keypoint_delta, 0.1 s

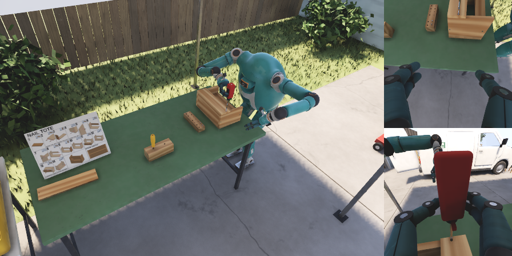R 322 1047 1491, 40 21 -89, -91 -3 -41, 34, tips 0 -21 142, 12 31 148, -12 31 148. L 457 1108 1243, -41 79 45, 81 9 58, 107, tips 0 63 146, 12 -61 147, -12 -61 147. Base. Camera 1359, 3 68 73, 100 -5 0

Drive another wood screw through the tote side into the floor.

R500499500487500494513500506t500537476i500464487m500463486 L500500500504500503496499498t500500500i500500500m500500500 B500500500
